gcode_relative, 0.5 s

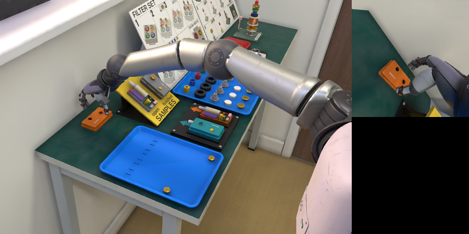R 689 -366 47, -1 -14 -99, 98 -17 1, 61, tips 13 3 104, 20 76 105, 6 76 105, -8 33 55. Base. Camera 259 443 697, 17 -78 -60, -96 -26 6

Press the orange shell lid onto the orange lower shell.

G91 G1 X-0.1 Y-0.1 Z-19.1 A0.1 B0.0 C0.5 S61.2
